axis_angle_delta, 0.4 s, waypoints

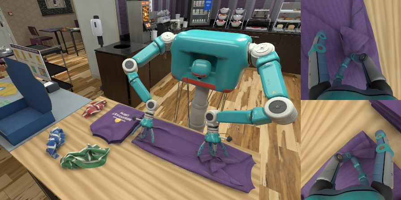R 482 -170 844, 58 6 -81, -81 -8 -59, 0, tips 0 -4 124, 75 0 122, 0 9 123, -76 0 122. L 363 228 852, 41 29 -86, 70 51 50, 0, tips 0 3 123, 75 0 122, 0 -9 123, -75 0 122. Base. Camera 1007 304 1590, -66 -51 -55, -60 80 -2

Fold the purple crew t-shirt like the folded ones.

right position: -0.3 0.0 -0.3; rotation: -0.10 0.99 -0.09 3.2; thumb: 0.0 2.5 -2.0; index: 0.0 0.0 0.0; middle: 0.0 -3.4 -2.9; ring: 0.0 0.0 0.0
left position: -0.7 0.0 -0.6; rotation: 0.01 0.09 1.00 0.5; thumb: 0.0 -2.3 -1.8; index: 0.1 0.0 0.0; middle: 0.0 3.4 -2.8; ring: 0.0 0.0 0.0
